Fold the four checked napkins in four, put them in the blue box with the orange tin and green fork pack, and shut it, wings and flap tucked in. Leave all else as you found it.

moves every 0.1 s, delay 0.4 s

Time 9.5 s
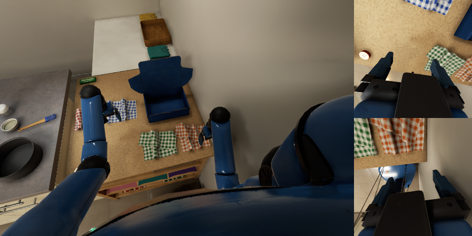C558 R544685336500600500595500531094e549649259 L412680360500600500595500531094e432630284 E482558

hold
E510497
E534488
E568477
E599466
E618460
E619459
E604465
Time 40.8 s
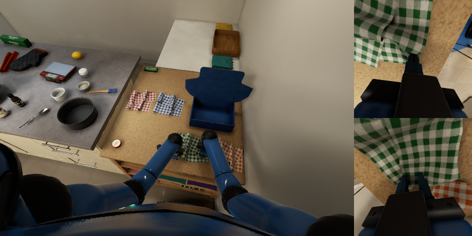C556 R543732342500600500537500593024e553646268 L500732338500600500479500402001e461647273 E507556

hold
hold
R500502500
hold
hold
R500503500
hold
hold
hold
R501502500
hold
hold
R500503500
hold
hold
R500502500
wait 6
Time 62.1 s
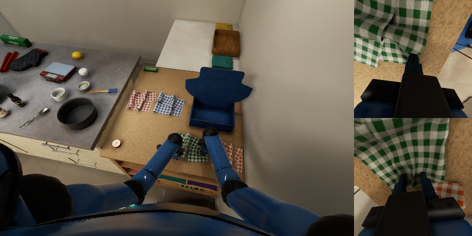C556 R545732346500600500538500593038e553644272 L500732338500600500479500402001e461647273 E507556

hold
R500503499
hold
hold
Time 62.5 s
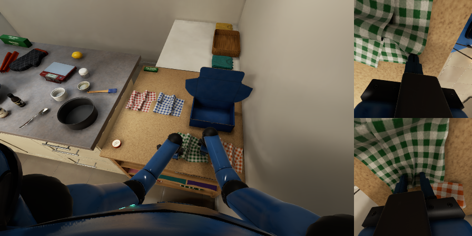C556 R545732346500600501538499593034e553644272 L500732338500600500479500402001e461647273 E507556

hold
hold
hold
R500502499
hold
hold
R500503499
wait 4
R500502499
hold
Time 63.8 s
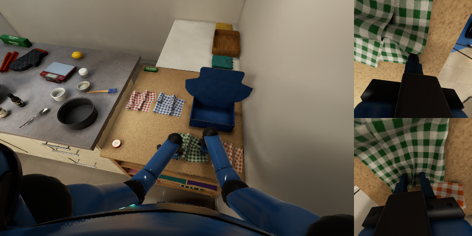C556 R545732346500600500538500593034e553644272 L499732338500600500479500402001e461647273 E507556

hold
R500503499
hold
hold
hold
R500502499
hold
hold
R500503499
hold
R500502499
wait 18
R500503499499500500494
hold
R500502499
hold
hold
hold
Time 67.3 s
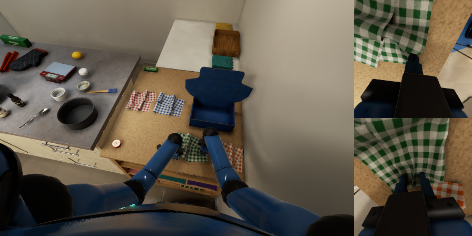C556 R545732346500600500538500593032e553644273 L499732338500600500479500402001e461647273 E507556

R500502500500500500494
hold
hold
hold
R501502499500500501495
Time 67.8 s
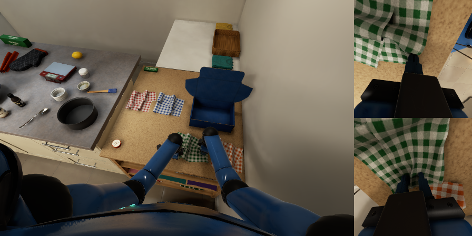C556 R545732346500600500538500593022e553644273 L499732338500600500479500402001e461647273 E507556

hold
R500502499499500500497
R500502499499500500491
R500503500500500500497
hold
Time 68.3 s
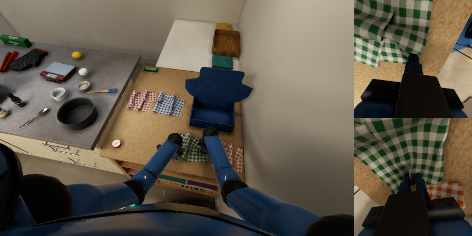C556 R545732346500600501538500593017e553644272 L500732338500600500479500402001e461647273 E507556

hold
hold
hold
hold
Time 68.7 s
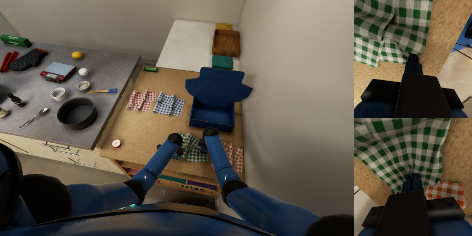C556 R545732346500600500538500592007e553644272 L500732338500600500479500402001e461647273 E507556

R501502499499500500497
hold
R500502500500500501496
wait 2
R501503499
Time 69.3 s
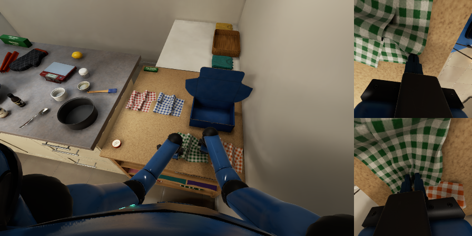C556 R545732346500600500538500592011e553644273 L500732338500600500479500402001e461647273 E507556

R501503499499500500495
hold
hold
hold
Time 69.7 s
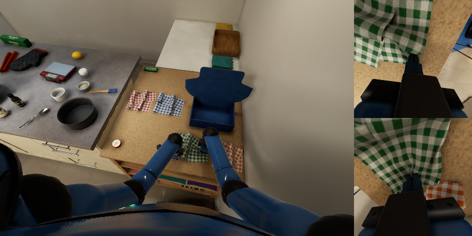C556 R544732346499600500538500592005e553644272 L499732338500600500479500402001e461647273 E507556

R500502500
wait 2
R501497501
R501494501
R501488503500499500500
R501483505
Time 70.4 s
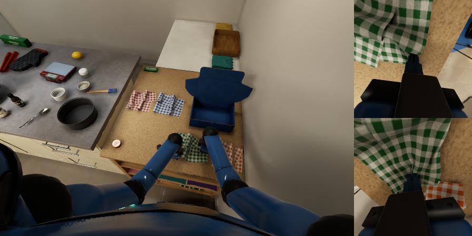C556 R544732346500600500538500592002e553644273 L499732338500600500479500402001e461647273 E507556

R502483509
R502486512501500499500
R503491517504498499500
R503495522507497499500
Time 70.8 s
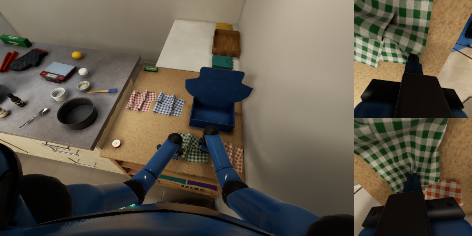C556 R545728347499600500537500593002e553644272 L499732338500600500479500402001e461647273 E507556

R504497526508497499500
R504498527508497499500
R504501525506498499500
R504505522
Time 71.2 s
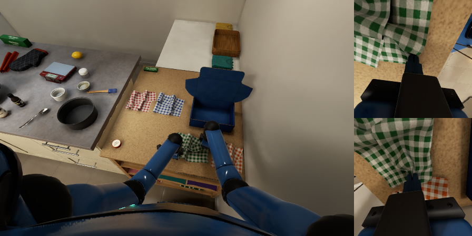C556 R546722353500600504535496593002e553643274 L499732338500600500479500402001e461647273 E507556

R503507519
R503509516
R502508511
R501505507
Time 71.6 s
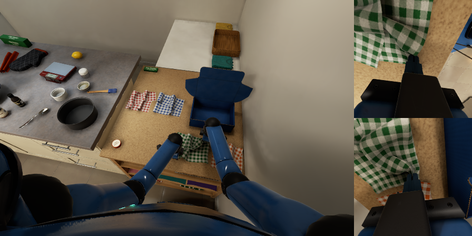C556 R548722364502599513532487594002e553640282 L499732338500600500479500402001e461647273 E507556

R501503504
hold
R500500500
hold
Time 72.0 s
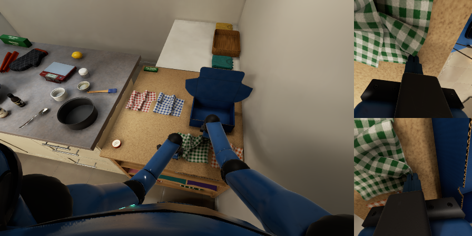C556 R549726370502599513532487594002e553635290 L499732337500600500479500402001e461647272 E507556

hold
hold
R500500501500500500528
hold
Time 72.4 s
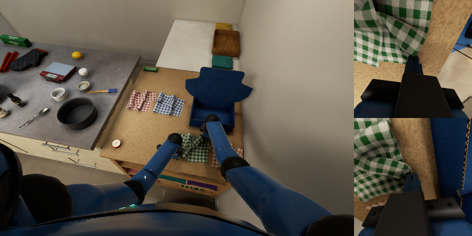C556 R549726371502599514532487594002e553635290 L499732338500600500479500402001e461647273 E507556

hold
hold
hold
hold
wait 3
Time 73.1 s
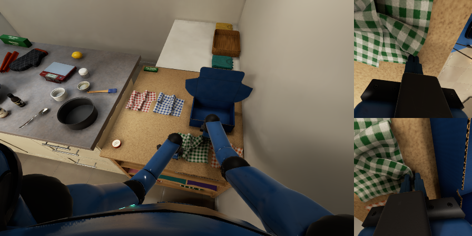C556 R549726371502599514532487594027e553635290 L499732338500600500479500402001e461647273 E507556

hold
R500501501
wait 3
R500495500500500500503
R500488500500500500509
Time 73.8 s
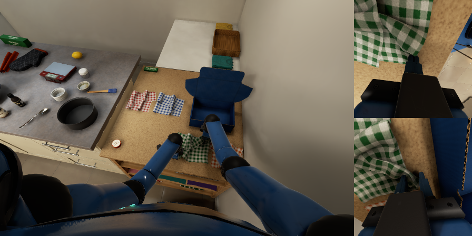C556 R549726371502599514532486594030e553635291 L499732338500600500479500402001e461647273 E507556

R500481499
R500477498500500500515
R500480497499499500500
R499487493498498500500
R498494486497496500500
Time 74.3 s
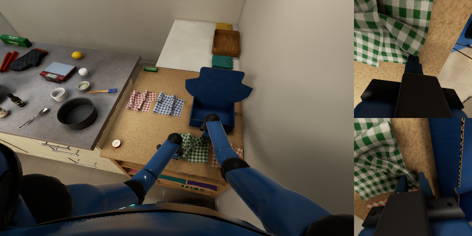C556 R549723371502599514532486594035e553637287 L499732338500600500479500402001e461647273 E507556

R497500478495494500500
R497502470494493500500
R496502465494493500500
R496503464494493500500
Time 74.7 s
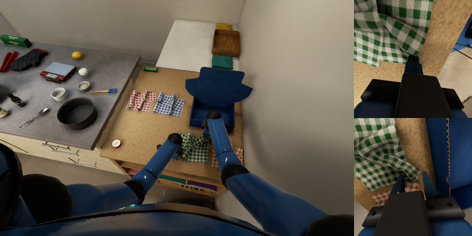C556 R548715368501599512530488595045e554640282 L499732338500600500479500402001e461647273 E507556

R496504466495494501500
R496507469497497501500
R497510473498499500500
R497511477
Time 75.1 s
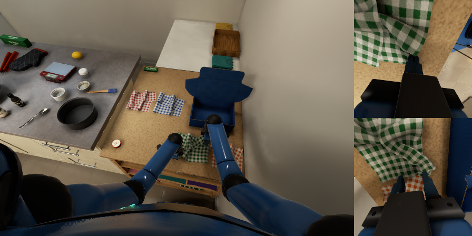C556 R547715354501600504520496598045e554644272 L499732338500600500479500402001e461647273 E507556

R498512481500500500500
R498510487
R499507492
R499503496
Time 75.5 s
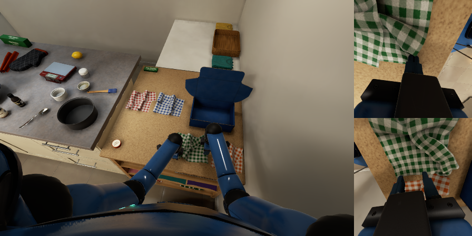C556 R545718341500600500515500599045e554647262 L499732338500600500479500402001e461647273 E507556

hold
hold
hold
R500502500
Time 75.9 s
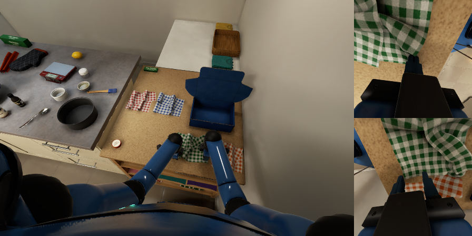C556 R545722335500600500515500599045e555648257 L499732338500600500479500402001e461647273 E507556

R500504500500500500495
R500506499
R500508499500500500493
R499510499
R499511500
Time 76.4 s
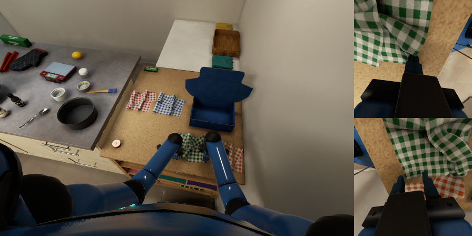C556 R544723335500600500515500599045e555648257 L499732338500600500479500402001e461647273 E507556

R500511500
R501510500
R500507501
R500504501
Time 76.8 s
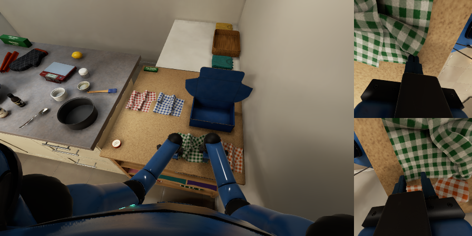C556 R544727334500600500515500599038e554648258 L499732338500600500479500402001e461647273 E507556

R500502501
hold
hold
hold
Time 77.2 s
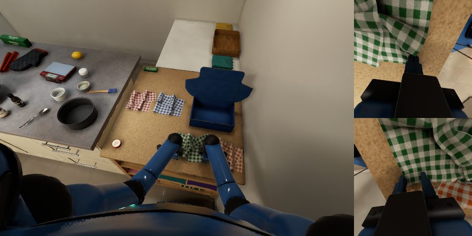C556 R544730334500600500515500599038e554648259 L499732338500600500479500402001e461647273 E507556

R500502500
R500505500
R500505501
R500503501
hold
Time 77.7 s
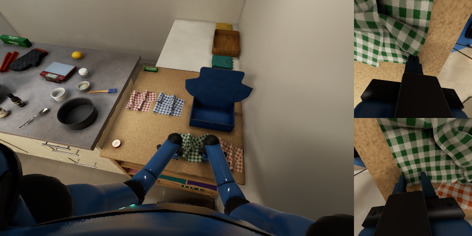C556 R544731334500600500515500599038e554648259 L499732338500600500479500402001e461647273 E507556

hold
R500502500
hold
hold
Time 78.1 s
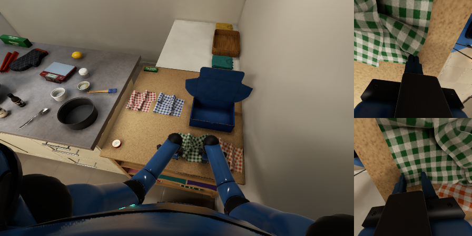C556 R544732334500600500516500599038e554648260 L499732338500600500479500402001e461647273 E507556

hold
hold
R500502501500500500493
hold
hold
R500502500500500501504
hold
hold
R501503500500500500494
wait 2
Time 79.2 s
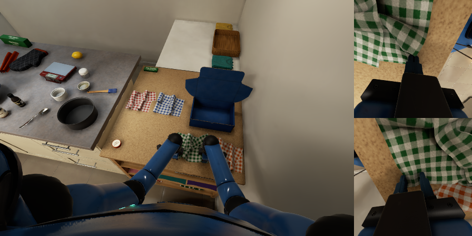C556 R544732334500600500515500599031e554648260 L500732338500600500479500402001e461647273 E507556

R500502500
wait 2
R501503500
hold
R501502500500500500493
hold
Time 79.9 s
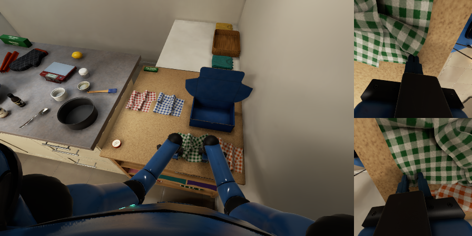C556 R544732334500600500515500599026e554648259 L499732338500600500479500402001e461647273 E507556

R500503500
hold
R501502500500500500494
hold
R500503500499500500497
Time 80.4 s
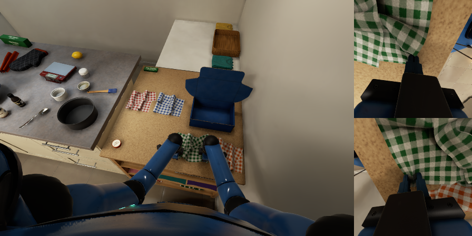C556 R544732335500600500516500599019e554648259 L500732338500600500479500402001e461647273 E507556

hold
R501502499500500500497
hold
hold
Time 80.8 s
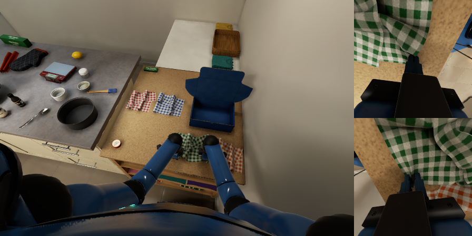C556 R544732335500600500516500599010e554648260 L500732338500600500479500402001e461647273 E507556

hold
R500503500499500501495
hold
R500503499500500500500
hold
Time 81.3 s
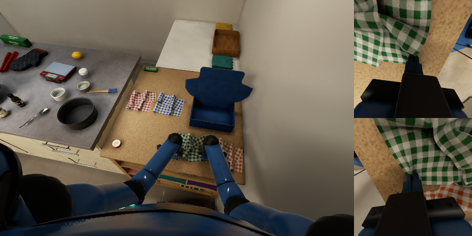C556 R544732335500600500515500599005e554648259 L500732338500600500479500402001e461647273 E507556

hold
R500502499
hold
hold
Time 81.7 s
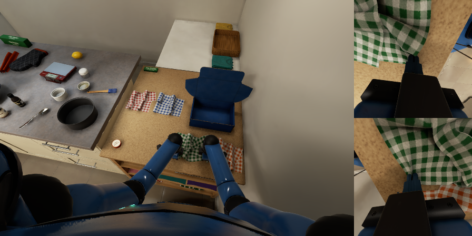C556 R544732335500600500515500599002e554648260 L499732338500600500479500402001e461647273 E507556

R500499499 L499499501500499500500
R500494499 L499494502500497500500
R500486500500499500500 L498486504500496500500
R499480500500498500500 L496479505500495500500
R498475500500498500500 L495475506500495499500
R497472501500498500500 L493472507501496499500
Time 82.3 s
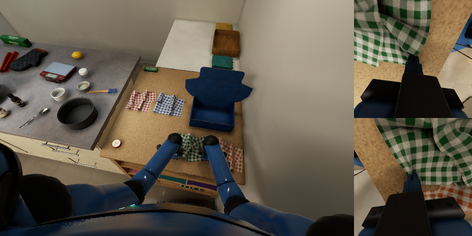C556 R544731334500600500515500599002e554648258 L499731338500600500480500402001e461647272 E507556

R495472504501499500500 L491472508502498500500
R493472508502500500500 L490472509
R490472510503500500500 L489473510502500500500
R489473511 L489473510503500500500
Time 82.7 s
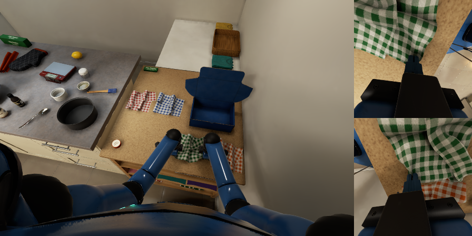C556 R543722334500600500513500599002e554648256 L497722340501600501487501401001e459648271 E507556

R488473510502500500500 L488473508502500500500
R487472509503500499500 L487473507502500500500
R488472507503500499500 L487473505503500500500
R489472506503500500500 L487472504504500500500
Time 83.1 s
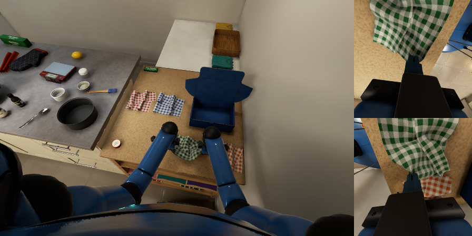C556 R540709338500600504512496599002e554648257 L493709344501600504488504401001e457648270 E507556

R488473504505500500500 L488472503505500500500
R488472502506500499500 L489472502506500500500
R489472500506500499500 L488472500506499499500
R489472499507500499500 L488472499507500499500
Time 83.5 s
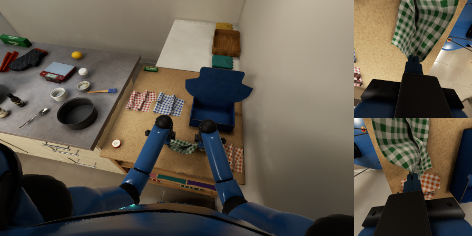C556 R535697341501600508512492599002e552647260 L487697347502600509488509401001e456648268 E507556

R488472498507500499500 L488472498507500499500
R488472497507500499500 L487473497506500500500
R487472496507500500500 L487472496507500500500
R487473495507500500500 L488472495507500499500
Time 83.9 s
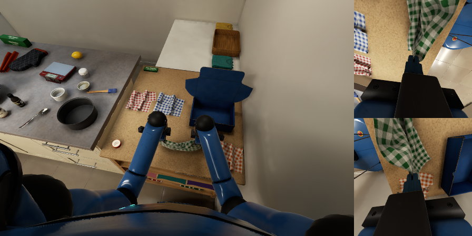C556 R529684342502599517512483598002e551648258 L482684348503598518489518402001e454649265 E507556

R489475494506500499500 L489475494506500499500
R491478494505500499500 L491479494505500500500
R493484495503500500500 L493485495504499500500
R495490497502500500500 L495490497
